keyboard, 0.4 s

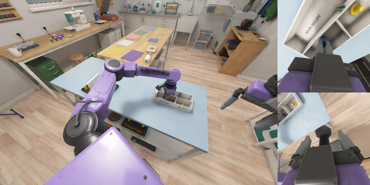R 367 300 164, 0 100 0, 71 0 -70, 94. L 204 546 438, 0 100 0, 14 0 -99, 12. Base. Head 45 48. Camera 599, 0 75 67, 100 0 0

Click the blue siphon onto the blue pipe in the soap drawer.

L> z11
